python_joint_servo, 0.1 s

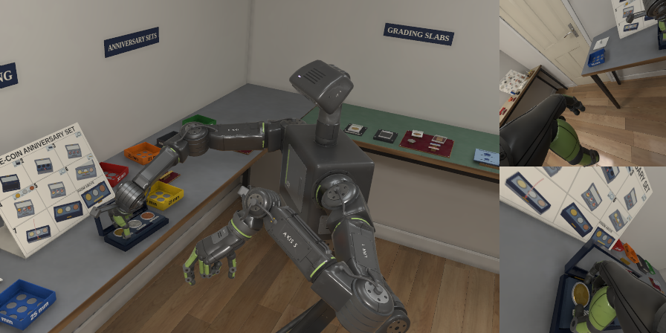R joints 87 13 -107 60 -115 95 -66, 596 -181 27, -11 -6 -99, 40 -91 1, 26, tips 16 19 107, 17 74 108, 6 45 63, -10 43 56, -22 42 51. L joints 59 76 -38 138 70 -90 55, 382 281 202, -1 0 -100, -100 0 1, 77, tips 15 -1 125, 24 -93 125, 6 -93 125, -10 -40 66, -22 -39 60. Torso joints 420. Base. Camera 544 1175 944, -23 -87 -45, -97 22 6
right.servo_j([1.516, 0.229, -1.864, 1.050, -2.013, 1.655, -1.155])
right.gripper.move(0.026)
right.move_thumb(0.016, 0.019, 0.107)
right.move_index(0.017, 0.074, 0.108)
right.move_middle(0.006, 0.045, 0.063)
right.move_ring(-0.010, 0.043, 0.056)
right.move_little(-0.022, 0.042, 0.051)
left.servo_j([1.023, 1.323, -0.659, 2.407, 1.221, -1.569, 0.961])
left.gripper.move(0.077)
left.move_thumb(0.015, -0.001, 0.125)
left.move_index(0.024, -0.093, 0.125)
left.move_middle(0.006, -0.093, 0.125)
left.move_ring(-0.010, -0.040, 0.066)
left.move_little(-0.022, -0.039, 0.060)
torso.move(0.420)
base.move(0.000, 0.000, 0.000)

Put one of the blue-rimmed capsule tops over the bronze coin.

right.servo_j([1.523, 0.234, -1.862, 1.060, -2.010, 1.662, -1.154])
right.gripper.move(0.025)
right.move_middle(0.006, 0.045, 0.069)
right.move_ring(-0.010, 0.041, 0.060)
right.move_little(-0.022, 0.040, 0.055)
left.gripper.move(0.076)
left.move_index(0.024, -0.092, 0.125)
left.move_middle(0.006, -0.093, 0.126)
left.move_little(-0.022, -0.039, 0.059)
